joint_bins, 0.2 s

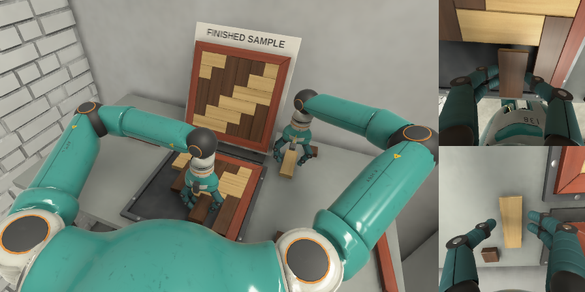R joints 126 79 -105 94 108 -77 -36, 540 -313 55, 0 -1 -100, 30 95 0, 53, tips 0 -36 145, 12 34 147, -12 34 146. L joints 116 34 -70 119 -81 92 3, 320 -31 60, -2 1 -100, -30 -95 -1, 39, tips 0 28 145, 12 -28 146, -12 -28 146. Torso joints 402. Base. Camera -117 -88 680, 75 3 -66, 6 -100 3

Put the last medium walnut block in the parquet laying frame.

128 128 128 128 128 128 128 107 128 128 128 128 128 128 128 128 128 128 127 128 128 127 128 128 49 128 128 128 128 128 128 128 128 128 128 128 128 128
